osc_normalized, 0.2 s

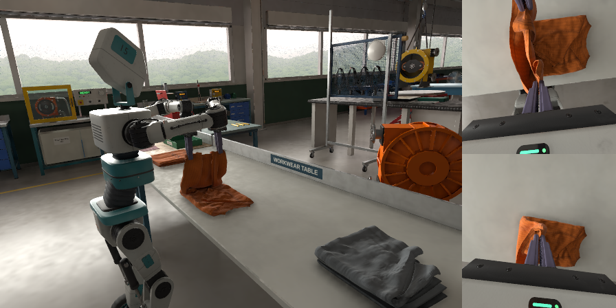R 513 -99 1032, 7 0 -100, -8 -100 0, 5. L 334 -86 1032, 0 0 -100, -8 -100 0, 4. Base. Camera -354 -1382 1417, 57 78 -25, 80 -60 -5

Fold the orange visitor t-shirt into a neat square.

[0.010, 0.053, -0.001, -0.004, 0.002, 0.025, 1.00, 0.008, 0.038, -0.001, -0.002, -0.003, 0.023, 1.00, 0.000, 0.000, -0.036]
